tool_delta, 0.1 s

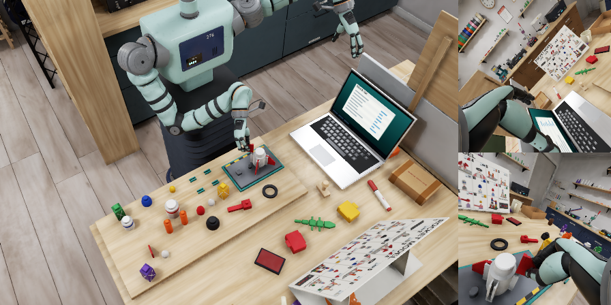R 46 1142 880, 32 92 -24, -42 -9 -90, 0, tips 12 34 103, 18 43 106, 4 46 105. L 367 814 1045, 0 100 0, -56 0 83, 81, tips 13 10 103, 18 -89 104, 3 -90 105. Base. Camera 1254, -2 80 60, 100 2 0

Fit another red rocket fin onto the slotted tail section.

R499499503500500500501t506531482i497474484m500490495 L500500500500500500500 B500500500
